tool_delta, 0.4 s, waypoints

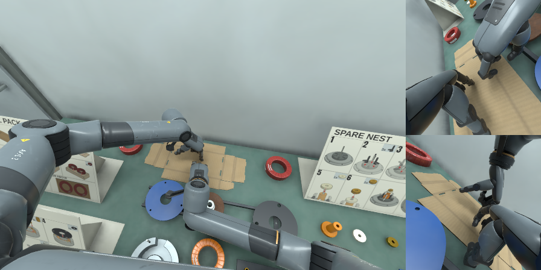R -25 700 318, 2 99 14, 7 -14 99, 22, tips 17 20 107, 26 73 109, 6 44 75, -13 40 67. L -56 686 426, -28 96 6, -96 -28 1, 69, tips 17 13 122, 29 -103 124, 6 -44 75, -13 -40 67. Base. Head 6 52. Camera 718, 0 79 62, 100 0 0

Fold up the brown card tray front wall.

R501499511500500501500t500500500i500500500m500500500r500500500 L447495486500492501501t500500499i500496499m500500500r500500500 B500500500 E499499
